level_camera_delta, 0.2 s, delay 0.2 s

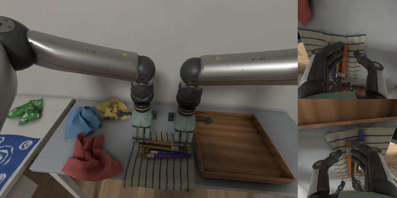R 127 507 338, 0 100 -9, -9 -9 -99, 20, tips 0 -22 145, 23 16 147, 0 16 147, -23 16 147. L -26 507 357, -2 100 -9, 9 9 99, 27, tips 0 26 145, 23 -20 147, 0 -19 147, -23 -19 147. Base. Camera 550, 0 66 76, 100 0 0

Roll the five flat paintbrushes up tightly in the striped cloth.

R500501510501500500496t500504500i500498499m500501500r500500500 L501501511502500500496t500496500i500500500m500500500r500500499 B500500500
